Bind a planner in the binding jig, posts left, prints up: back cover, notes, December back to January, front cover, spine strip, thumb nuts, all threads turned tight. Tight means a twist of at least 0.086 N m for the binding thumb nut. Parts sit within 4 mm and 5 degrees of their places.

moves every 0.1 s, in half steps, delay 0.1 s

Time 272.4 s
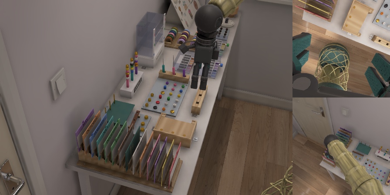C540 R550684494500600500524500597112e640585563

hold
B505500500
B516500500
B531500500
B544500500
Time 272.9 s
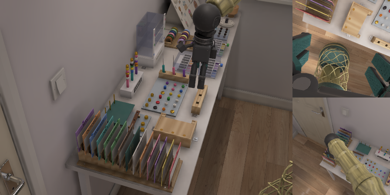C540 R544684496499600500524500597112e633585565

B552500500
B555500500
B554500500
B548500500
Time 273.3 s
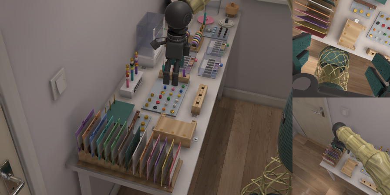C540 R521684501500600500524500597112e611585571

B536500500
B522500500
hold
hold
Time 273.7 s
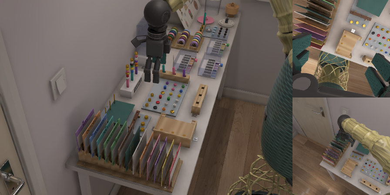C540 R511684504500600500524500597112e601585573

hold
hold
hold
hold
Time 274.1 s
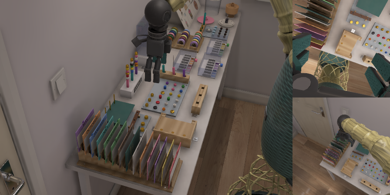C540 R511684504500600500524500597112e601585573

hold
hold
hold
R495506505
R490514510
